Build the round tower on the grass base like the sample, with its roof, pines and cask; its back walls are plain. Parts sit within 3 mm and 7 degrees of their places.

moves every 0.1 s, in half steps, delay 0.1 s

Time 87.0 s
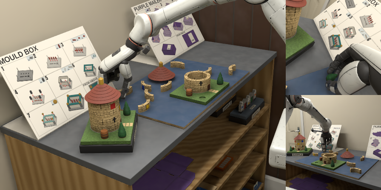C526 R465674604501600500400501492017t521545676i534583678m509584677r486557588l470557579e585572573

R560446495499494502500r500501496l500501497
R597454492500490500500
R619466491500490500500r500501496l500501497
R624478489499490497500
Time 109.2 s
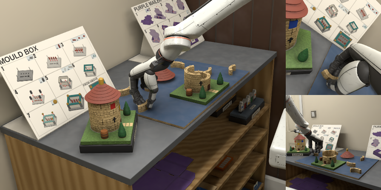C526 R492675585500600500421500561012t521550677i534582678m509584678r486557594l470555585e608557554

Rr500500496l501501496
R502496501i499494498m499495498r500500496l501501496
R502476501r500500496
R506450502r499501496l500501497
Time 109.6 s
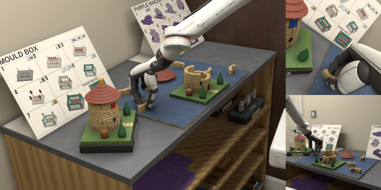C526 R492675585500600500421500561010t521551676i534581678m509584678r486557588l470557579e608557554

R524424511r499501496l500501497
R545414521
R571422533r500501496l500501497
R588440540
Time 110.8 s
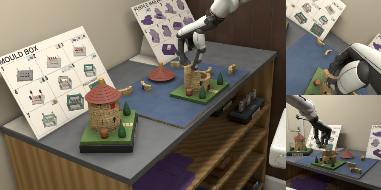C526 R539647607499600500421499561010t521551676i534581678m509584678r485560580l469559572e653555538

R561518530
R534528517
R514520508
R505508504
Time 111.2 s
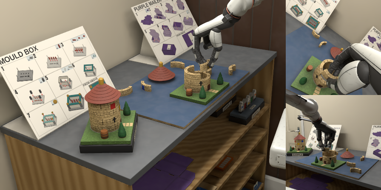C526 R552650613499600499421500561010t521551676i534581678m509584678r485560580l469559572e656557531

R502500501501500498500
hold
R500502500
R502514501501502503500
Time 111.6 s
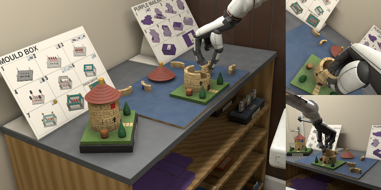C526 R552651613500600500421500561010t521551676i534581678m509584678r485560580l469559572e656557531

R502526501502502505500
R499528502502502505500
R497526503
R497520503
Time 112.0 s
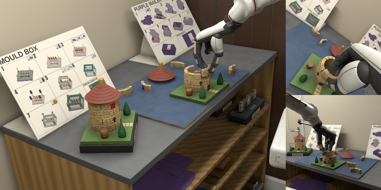C526 R552655613498600501422498562010t521551676i534581678m509584678r485560580l469559572e656557532

R499512502
R502506501
R502506501
hold
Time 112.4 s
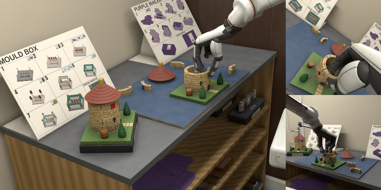C526 R552659613497600501422497562010t521551676i534581678m509584678r485560580l469559572e654556533

hold
R500504500t501506499i499497499m500497499
Rt500499500i500499500m500499500
Ri500501500m500501500
Rt500499500i500502500m500502500
R502502501t500499500i500503500m500503500
R502494501t500498500i500503500m500503500
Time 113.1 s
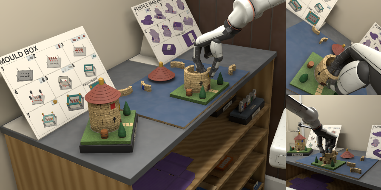C526 R552659614497600501422497562014t521549677i534583678m509585678r485560580l469559572e654556533

R500474504t500492500i500509500m500508500r500499502l501498504
R503456516m500506500r500497509l500498504
R509458550m500503500l501497508
R514472587499500497500r500499505l500499505
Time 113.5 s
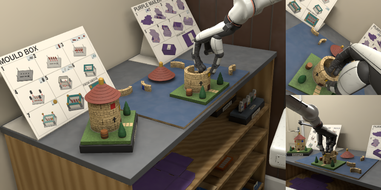C526 R552654615497600501422497562027t521543677i534591678m509592678r486558583l469558575e655557532

R515490606r500500503l501499503
R516506611499502497500r500500503l501500502
R518522610l501500502
R517534607501500496500r500500503l500500502
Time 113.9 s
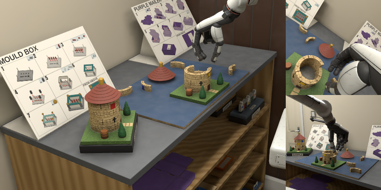C526 R555651635498600499422499562030t521541677i534592678m509592678r486557590l469556580e642553540

R514552587r500500503l500500503
R511564562503502499500
R508562531
R503548510l501499501
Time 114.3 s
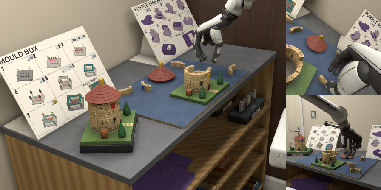C526 R558662654500600498422501562030t521541677i534592678m509592678r486557594l469556584e632553557

R501524498
R500508496
hold
hold
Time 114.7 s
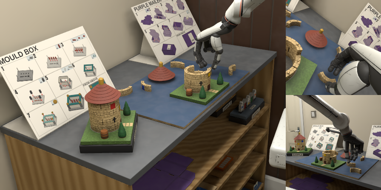C526 R559668656500600499422500563030t521541677i534592678m509592678r486557594l470555585e630553560

hold
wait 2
R499500497
hold
hold
